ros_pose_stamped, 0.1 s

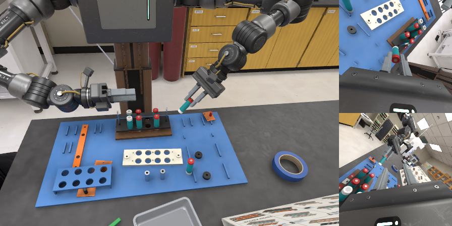R 443 -5 213, 0 100 0, 50 0 87, 41. L 423 205 153, 4 -59 -80, -78 -52 35, 20. Base. Camera 1005 12 662, -71 14 -69, 15 99 5
right_pose: {position: {x: 0.4429, y: -0.0047, z: 0.2134}, orientation: {x: -0.185, y: -0.682, z: -0.684, w: 0.182}}
right_gripper: {position: 0.0408}
left_pose: {position: {x: 0.4225, y: 0.2046, z: 0.1529}, orientation: {x: 0.858, y: -0.408, z: 0.152, w: 0.274}}
left_gripper: {position: 0.0199}
base: {forward: 0.0000, left: 0.0000, turn_left: 0.000}

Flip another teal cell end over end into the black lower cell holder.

right_pose: {position: {x: 0.4426, y: 0.0061, z: 0.2129}, orientation: {x: -0.186, y: -0.681, z: -0.684, w: 0.181}}
left_pose: {position: {x: 0.4306, y: 0.1773, z: 0.1718}, orientation: {x: 0.793, y: -0.398, z: 0.228, w: 0.400}}
left_gripper: {position: 0.0008}
base: {forward: -0.0001, left: 0.0000, turn_left: 0.000}
